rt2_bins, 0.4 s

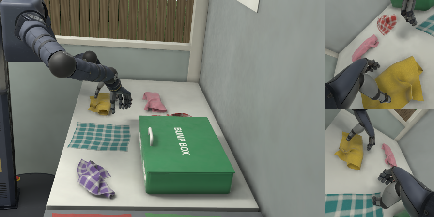R 441 -221 83, 0 1 -100, 63 78 0, 52, tips 15 13 124, 21 80 126, 4 80 125, -13 81 121, -27 83 109. L 414 6 47, -9 2 -100, -98 15 9, 90, tips 15 5 124, 21 -99 125, 4 -99 125, -13 -99 122, -28 -99 105. Base. Camera 187 -1924 832, 25 89 -39, 97 -23 8

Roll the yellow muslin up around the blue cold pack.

0 128 128 128 128 128 128 118 128 128 128 128 128 128 128 128 128 128 128 128 128 128 128 128 127 112 128 128 128 16 128 128 128 128 128 128 128 128 128 128 128 128 128 128 128 128 128 128
